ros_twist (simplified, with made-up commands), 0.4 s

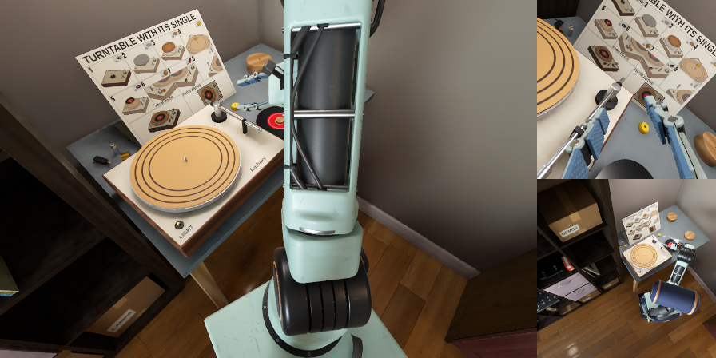R 580 -154 994, 76 43 -49, 64 -38 67, 57. Base. Head -29 53. Camera -16 99 1441, 52 -29 -80, -49 -87 0

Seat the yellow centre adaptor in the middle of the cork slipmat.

twist: {linear: {x: 0.219, y: -0.048, z: -0.059}, angular: {x: 0.31, y: 0.62, z: -0.62}}
gripper: {position: 0.057}
cmd_vel: {linear: {x: 0.000, y: 0.000}, angular: {z: 0.000}}
head: {pan: 0.00, tilt: 0.00}
